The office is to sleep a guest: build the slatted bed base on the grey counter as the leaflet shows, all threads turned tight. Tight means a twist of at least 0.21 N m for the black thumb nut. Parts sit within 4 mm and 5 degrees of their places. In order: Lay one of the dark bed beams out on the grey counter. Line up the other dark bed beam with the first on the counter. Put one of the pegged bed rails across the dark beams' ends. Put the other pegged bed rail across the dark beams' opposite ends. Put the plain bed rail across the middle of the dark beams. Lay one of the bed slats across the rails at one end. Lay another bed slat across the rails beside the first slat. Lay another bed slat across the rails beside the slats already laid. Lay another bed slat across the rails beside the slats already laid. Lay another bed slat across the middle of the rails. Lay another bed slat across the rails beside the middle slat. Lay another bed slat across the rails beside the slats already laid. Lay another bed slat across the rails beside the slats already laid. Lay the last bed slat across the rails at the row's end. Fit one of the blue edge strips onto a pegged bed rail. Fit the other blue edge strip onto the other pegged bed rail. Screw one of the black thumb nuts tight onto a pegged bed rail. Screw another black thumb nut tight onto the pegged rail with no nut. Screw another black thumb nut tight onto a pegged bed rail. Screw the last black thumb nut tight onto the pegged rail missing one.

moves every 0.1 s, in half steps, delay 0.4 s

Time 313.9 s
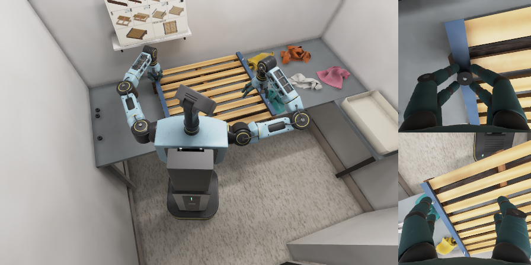C562 R585730440500600500400500502112t519434631i519566631m481566631r481434631e622704379 L431770505500600500597500523016t519516631i519484631m481484631r481516631e408719431

Lt500486493i500522489m500522489r500478489
Lt500492497i500513494m500513494r500486493
Li500512494m500512494r500487493
L498496498500524500500t499493497i500514493m500514493r500485492
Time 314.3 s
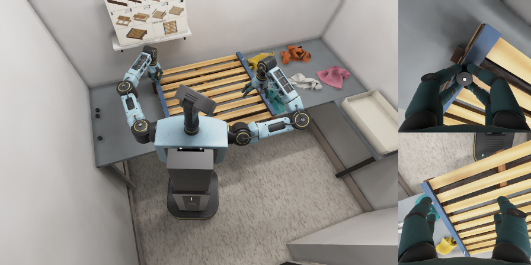C562 R585730440500600500400500502112t519434631i519566631m481566631r481434631e622704379 L431770505500600500565500576006t519511631i519489631m481488631r481511631e408719431

L498496498500568500500t499495498i500511495m500512495r500487494
L498496498500608500500
L498498498500634500500
L498498498502644500500i500510496m500510496r500489495
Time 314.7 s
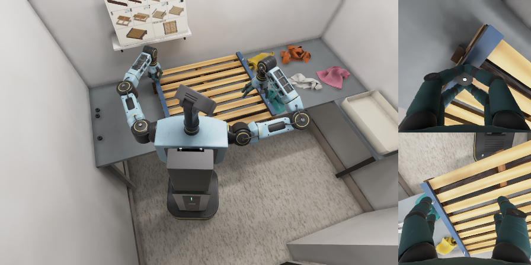C562 R585730440500600500400500502112t519434631i519566631m481566631r481434631e622704379 L431770505500600500563500577000t519505628i519495629m481494629r481507629e408719431

L497498496502646500500t500497499i500508497m500508497r500490496
L497498496500646500500t500498499i500506497m500506497r500492496e500496498
L499498496500646500500t500498500i500505498m500505498r500493497
L500498498500646500500t499499500i500503499m500503499r500495498
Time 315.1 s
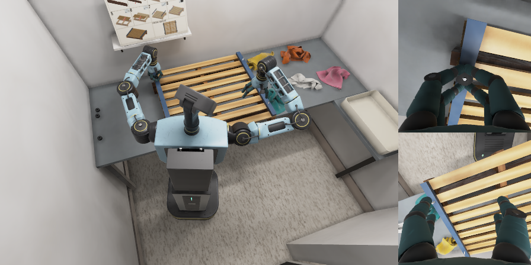C562 R585730440500600500400500502112t519434631i519566631m481566631r481434631e622704379 L431770505500600499591500540000t519505629i519495629m481494629r481507630e408719431

L499498496500648500500t499500500i500502499m500502499r500496498
L497498496500648500500t499501500i500501499m500501499r500496499e502492502
L497498496500648500500t499501501i500501500m500501500r500497500
L497498496500646500500i500501500m500501500r500498500
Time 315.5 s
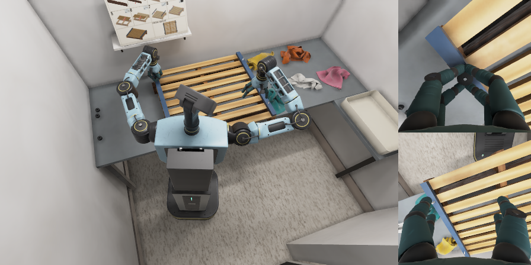C562 R585730440500600500400500502112t519434631i519566631m481566631r481434631e622704379 L431770505500600500592500461000t519506629i519494630m481494630r481508630e408719431

L497498496500646500500
L497500496500646500500m500501500
L498500498500646500500t500502500i500500499r500499499
L498500498500646500500m500501500e504496501
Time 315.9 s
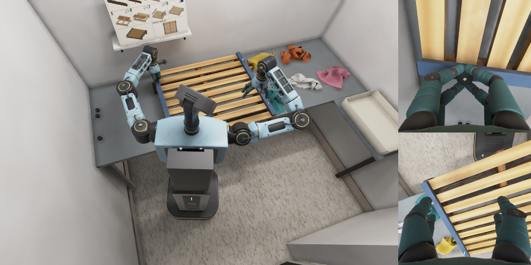C562 R585730440500600500400500502112t519434631i519566631m481566631r481434631e622704379 L431770505500600500534500406000t519507630i519493630m481493630r481509631e408718431

L498500498500646500500i500499500m500500499
L497498496500646500500m500499500r500499500
L497498496500646500500i500501500m500499500
L498498498500648500500t499500500i500503499m500502499r500497499
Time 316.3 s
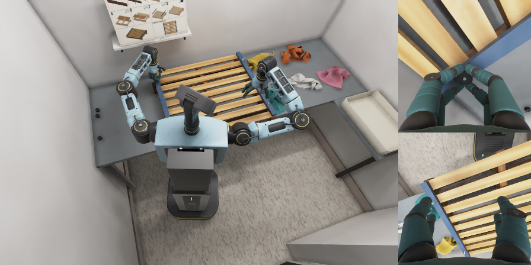C562 R585730440500600500400500502112t519434631i519566631m481566631r481434631e622704379 L431770505500600500455500411000t519506630i519492631m481492631r481509631e407719431

L498498498500648500500t499499500i500504499m500503499r500496498e504494501
L498498498500648500500
L498498498500646500500i500503499r500497499
L499500496500646500500m500502499r500498499
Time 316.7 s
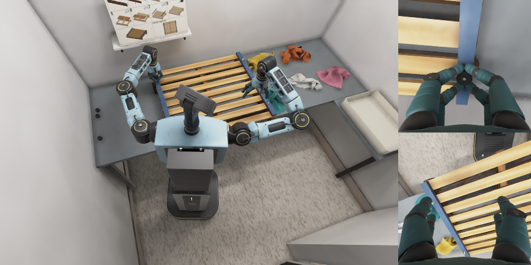C562 R585730440500600500400500501112t519434631i519566631m481566631r481434631e622704379 L431770505500600500404500471000t519508630i519491631m481492630r481509631e407718431

L499498496500646500500t500501500i500502499r500499499
L497498496500646500500i500501500m500501500r500499500
Re498496502 L497498496502646500500t500505501i500497500m500496501r500503500e502496502
L497498496502622500500t500508501i500493500m500492501r500507500
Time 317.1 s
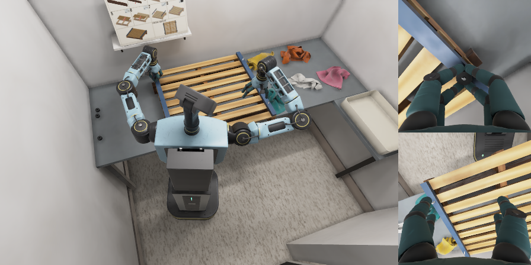C562 R585730440500600500400500502112t519434631i519566631m481566631r481434631e622704379 L431770505500600500409500542000t519507630i519491631m481492630r481508630e408718431

L497500496502580500500t500508501i500492500m500491501r500508500
L497500496500514500500t500506500i500492500m500491500
L498500498500446500500i500496500m500493500
L500500498500394500500t500501500m500498500
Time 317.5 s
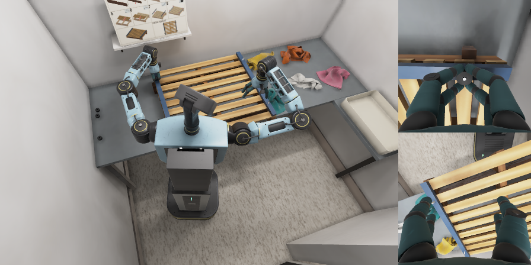C562 R585730440500600500400500502112t519434631i519566631m481566631r481434631e622704379 L431770505500600499478501598001t519509630i519491631m481492630r481509631e408718431

L500500498500366500500
L499500496500356500500m500501500e502500502
L500498498500354500500m500501500
L500498498500354500500
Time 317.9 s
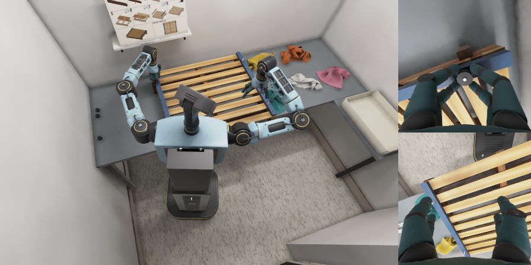C562 R585730440500600500400500501112t519434631i519566631m481566631r481434631e622704379 L431770504500600500506500600017t519517631i519483631m481483631r481516631e408718431

L500498498500354500500
L497500496500354500500e502500502
L497498496500354500500
L497498496500354500500
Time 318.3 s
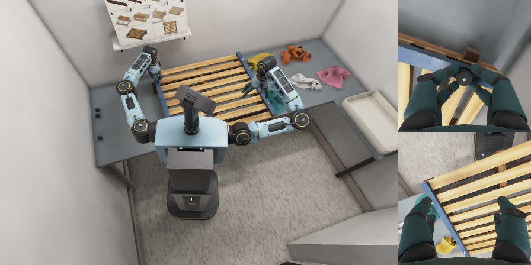C562 R585730440500600500400500502112t519434631i519566631m481566631r481434631e622704379 L431770505500600500431500573019t519517631i519483631m481482631r481517631e408718431

L500498498500354500500
L500500498500354500500e504496501
L500500498500354500500
L498500498500354500500
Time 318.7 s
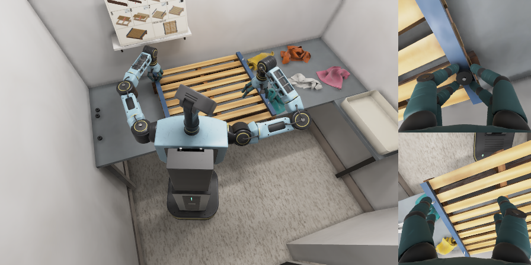C562 R585730440500600500400500502112t519434631i519566631m481566631r481434631e622704379 L431770505500600500400500500018t519517631i519483631m481483631r481517631e408718431

L497498496500354500500
L499500496500354500500
L499498496502354500500
L500498498502354500500e500498500
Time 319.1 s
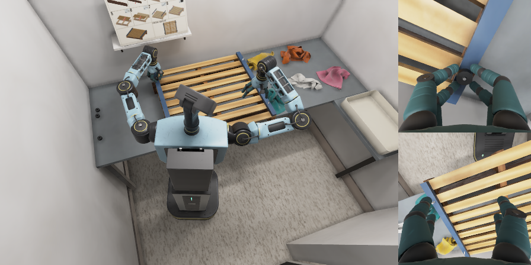C562 R585730440500600500400500502112t519434631i519566631m481566631r481434631e622704379 L431770505500600500432500427018t519517631i519483631m481483631r481517631e408718431

L498498498502354500500
L498498498500354500500
L499500496500354500500
L499500496500354500500
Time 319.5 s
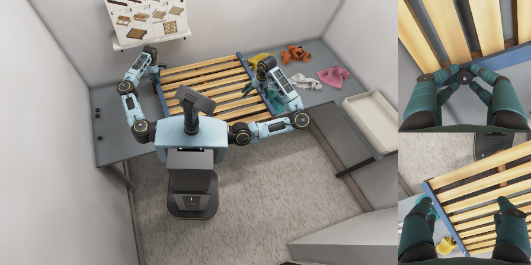C562 R585730440500600500400500502112t519434631i519566631m481566631r481434631e622704379 L431770505500600500506500400018t519517631i519483631m481483631r481517631e408719431

L499500496500354500500
L498498498500354500500e504498501
L500500498500354500500
L500498498500354500500t500495500i500504500m500505500r500496500
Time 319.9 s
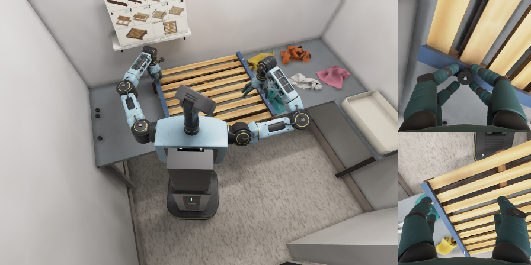C562 R585730440500600500400500502112t519434631i519566631m481566631r481434631e622704379 L431770505500600500577500436018t519517631i519483631m481483631r481517631e408719431

L499500496500352500500
L497498496500378500500t500495500i500504500m500505500r500496500
L497500496500420500500t500496500i500504500m500505500r500496500
Li500504500r500496500
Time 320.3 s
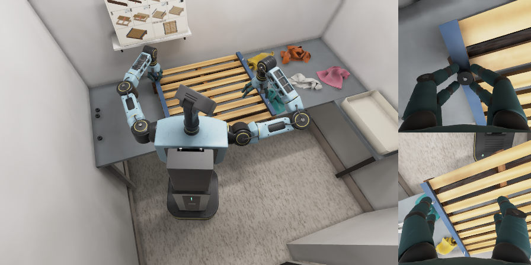C562 R585730440500600500400500502112t519434631i519566631m481566631r481434631e622704379 L431770505500600500599500512018t519517631i519483631m481483631r481517631e408719431

Lt500492496i500512495m500513494r500488495
Lt500485493i500522489m500523488r500477489
Lt500490495i500514493m500516492r500484492
L498496498500508500500
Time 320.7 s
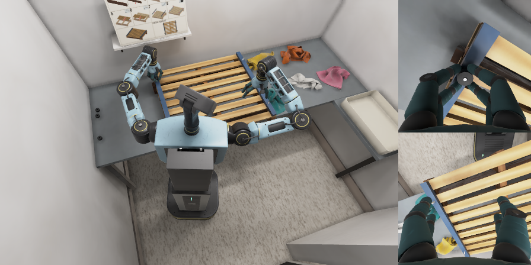C562 R585730440500600500400500502112t519434631i519566631m481566631r481434631e622704379 L431770505500600500568500574008t519511631i519487631m481488631r481513631e408720431

L498496498500542500500t499496498i500508496m500510495r500490495
L498496498500582500500t499496499i500508497m500510496e504494499
L498496498502614500500
L498496498502628500500i500507497m500509496r500490496
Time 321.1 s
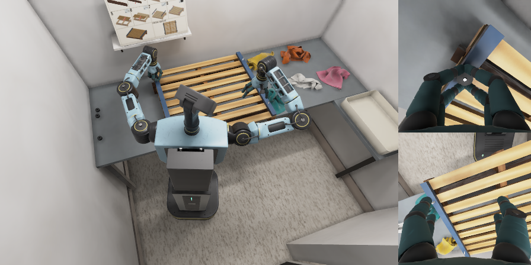C562 R585730440500600500400500502112t519434631i519566631m481566631r481434631e622704379 L431770504500600500563500577000t519504628i519495628m481494629r481507629e408720431

L500498498500634500500t499497499i500506498m500508497r500492497
L500498498500634500500t499499500i500503499m500505498r500494498e504492501
L500498498500634500500t499500500i500502499m500503499r500495498
L497498496500634500500t500501500i500501500m500502499r500497499
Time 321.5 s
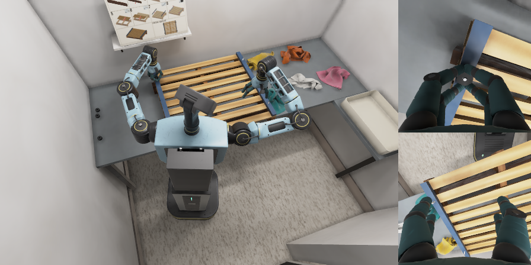C562 R585730440500600500400500502112t519434631i519566631m481566631r481434631e622704379 L431770505500600499581500559000t519505629i519494629m481494629r481508629e408720431

L497498496500634500500t500501500i500499500m500501499
L497498496500634500500t500501501m500501500r500498500
L499498496500634500500t499502501m500501500r500499500
L497498496500634500500i500499501m500499500e502494502
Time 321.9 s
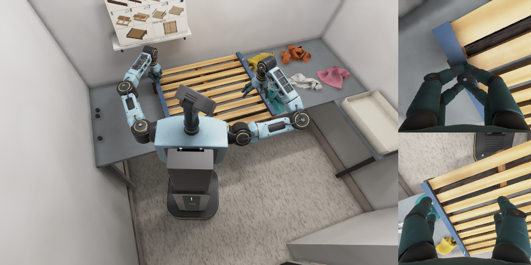C562 R585730440500600500400500502112t519434631i519566631m481566631r481434631e622704379 L431770505500600500598500480000t519506630i519494630m481493630r481509630e408719431

L497498496500634500500
L497498496500634500500
L497500496500634500500i500499500
L498500498500634500500
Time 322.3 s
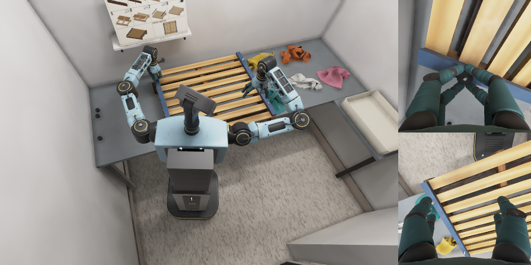C562 R585730440500600500400500502112t519434631i519566631m481566631r481434631e622704379 L431770505500600500558500418000t519507630i519492630m481493630r481509631e408719431

L498500498500634500500
L498498498500634500500r500500499e504496501
L498498498500634500500t500504501i500497501m500498501r500502500
L498498498500628500500t500507501i500494501m500494501r500505500
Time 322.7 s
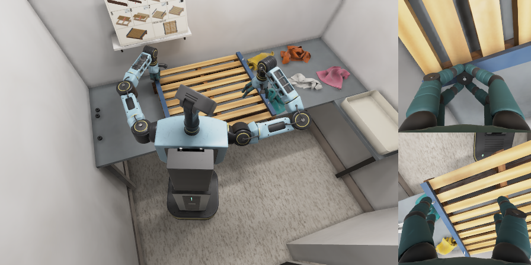C562 R585730440500600500400500502112t519434631i519566631m481566631r481434631e622704379 L431770505500600500487500401000t519507630i519492630m481492630r481509631e407718431

L498500498500592500500t500509501i500492501m500492501r500507501
L500500498500548500500t499508500i500493500m500491500r500506500
L501500496500498500500i500495500m500492500
L501498496500460500500i500498500m500497500
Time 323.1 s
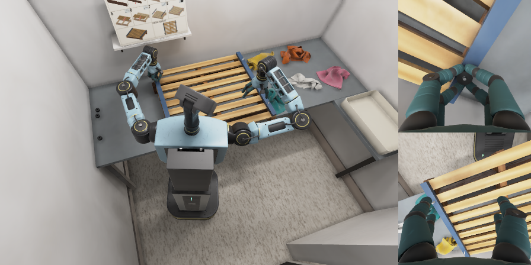C562 R585730440500600500400500502112t519434631i519566631m481566631r481434631e622704379 L431770505500600500429500429000t519507630i519491630m481492630r481509631e407718431

L499498496500438500500
L499500496500432500500m500501500
L500500498500448500500t500499500e504496501
hold
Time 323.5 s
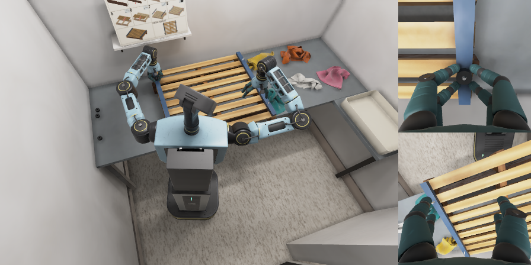C562 R585730440500600500400500502112t519434631i519566631m481566631r481434631e622704379 L431770505500600500405500470017t519517631i519484631m481484631r481516631e408718431

hold
hold
L497498496
hold
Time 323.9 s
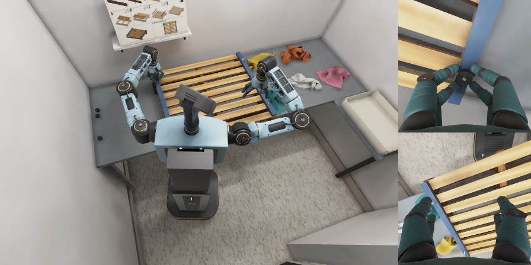C562 R585730440500600500400500502112t519434631i519566631m481566631r481434631e622704379 L431770504500600500418500442019t518518631i519482631m481482631r481517631e408719431

Lt500496500i500505500m500505500r500496500
hold
Lt500496500i500505500r500496500
Lt500496500i500505500m500505500r500496500
Lt500498500i500504499m500504499r500496499
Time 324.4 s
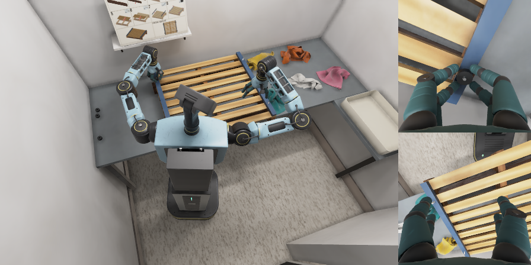C562 R585730440500600500400500502112t519434631i519566631m481566631r481434631e622704379 L431770505500600500424500435018t518517631i519483631m481483631r481517631e408718431

Lt500490496i500516493m500516493r500485493
Lt500486493i500522489m500522489r500479489
Lt500488495i500518491m500518491r500483492
L499498496500520500500t500492496i500514493m500513493r500487494
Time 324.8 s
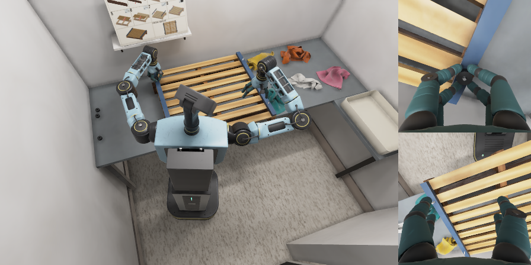C562 R585730440500600500400500502112t519434631i519566631m481566631r481434631e622704379 L431770505500600500424500435007t518512631i519489631m481489631r481512631e408718431

L497496496500558500500t500493497i500512494m500511494r500489495
L497498496500592500500t500494498i500511495m500510496r500490496
L497498496500614500500t500495498i500510495m500509496r500491496
L499498496500622500500i500510495m500508496
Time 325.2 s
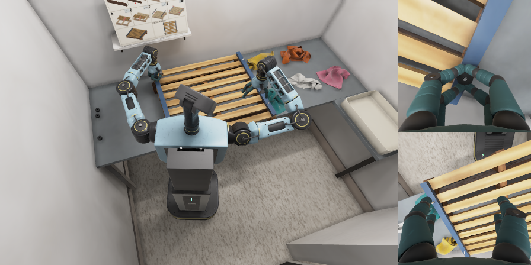C562 R585730440500600500400500502112t519434631i519566631m481566631r481434631e622704379 L431770505500600500423500436000t519506629i519494629m481495629r481506628e408718431

L497498496500626500500t499497499i500509496m500507497r500492497e505494503
L497498496500626500500i500509496m500506497
L497498496500626500500t499498500i500508497m500504498r500493498
L497498496500604500500t499499500i500507498m500503499r500495498
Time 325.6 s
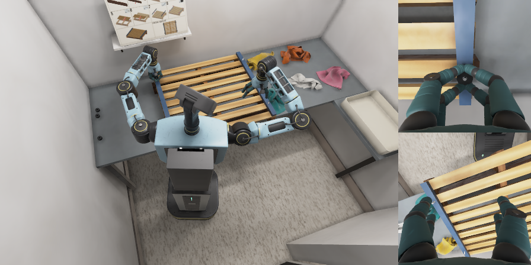C562 R585730440500600500400500502112t519434631i519566631m481566631r481434631e622704379 L431770505500600500402500479000t519506629i519493630m481496629r481507629e408718431

L497498496500568500500t499501500i500505498m500501499r500496498
Lt499502501i500504499m500499501r500497499
Lt499503501i500503498m500497501r500497499
Lr500498499
